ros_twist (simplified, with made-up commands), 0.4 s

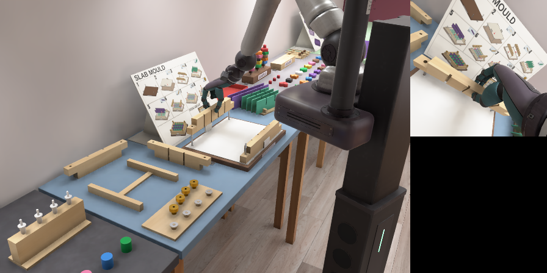R 543 65 969, 4 2 -100, 93 37 4, 19, tips 15 30 124, 23 64 125, 6 65 125, -10 42 56, -22 41 51. Base. Camera -552 928 1524, 72 -54 -44, -60 -80 1

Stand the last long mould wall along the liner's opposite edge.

twist: {linear: {x: -0.001, y: 0.001, z: -0.013}, angular: {x: 0.00, y: 0.00, z: -0.02}}
gripper: {position: 0.005}
thumb: {thumb_x: 0.000, thumb_y: 0.000, thumb_z: 0.000}
index: {index_x: 0.000, index_y: 0.000, index_z: 0.000}
middle: {middle_x: 0.000, middle_y: 0.000, middle_z: 0.000}
ring: {ring_x: 0.000, ring_y: 0.000, ring_z: 0.000}
little: {little_x: 0.000, little_y: 0.000, little_z: 0.000}
cmd_vel: {linear: {x: 0.000, y: 0.000}, angular: {z: 0.000}}
